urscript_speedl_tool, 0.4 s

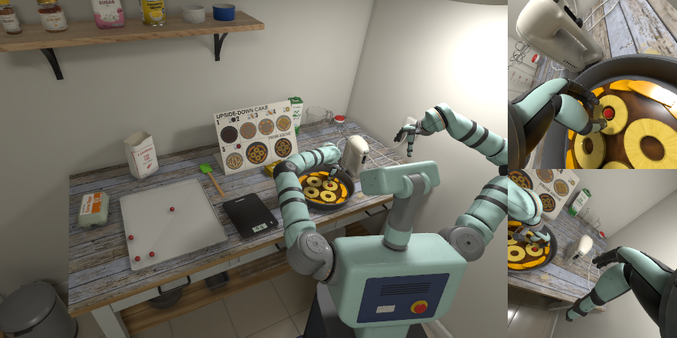R 579 623 939, 0 100 0, -9 0 100, 81, tips 13 -10 103, 18 89 104, 3 90 105. L 392 913 1083, -7 99 -10, -56 -13 -82, 25, tips 13 -21 104, 20 -59 105, 6 -59 105. Base. Camera 964, 2 62 78, 100 -4 0

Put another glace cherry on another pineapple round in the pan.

speedl(in_tool([0.000, 0.000, 0.000, 0.00, 0.00, 0.00]), a=5) # right
rq_move(0) # right
set_thumb([0.000, 0.000, 0.000]) # right
set_index([0.000, 0.000, 0.000]) # right
set_middle([0.000, 0.000, 0.000]) # right
speedl(in_tool([-0.145, 0.097, -0.106, 0.01, 0.01, -0.11]), a=5) # left
rq_move(174) # left
set_thumb([0.000, 0.000, 0.000]) # left
set_index([0.000, 0.000, 0.000]) # left
set_middle([0.000, 0.000, 0.000]) # left
set_base([0.000, 0.000, 0.000])
